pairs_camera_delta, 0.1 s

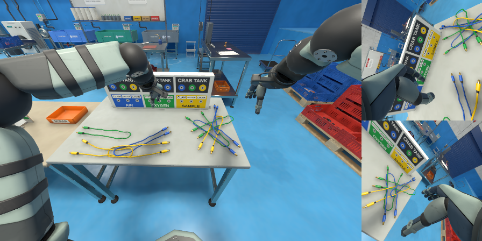R 258 -63 432, 0 75 66, 12 -66 74, 81, tips 13 -10 103, 18 89 104, 3 90 105, -11 90 102. L -112 -83 538, -21 67 71, -31 64 -70, 21, tips 13 -16 105, 13 -62 105, 5 -36 63, -9 -34 56. Base. Head 7 41. Camera 1368, 0 -75 -66

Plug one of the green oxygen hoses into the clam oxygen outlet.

R: position x=+0 y=+0 z=+0 | L: position x=+16 y=+23 z=+49 rotation rx=+2.4 ry=+0.4 rz=+7.1 grip=-9 thumb thumb_x=+0 thumb_y=-7 thumb_z=+0 index index_x=-1 index_y=+4 index_z=+0 middle middle_x=+0 middle_y=+0 middle_z=+0 ring ring_x=+0 ring_y=+0 ring_z=+0
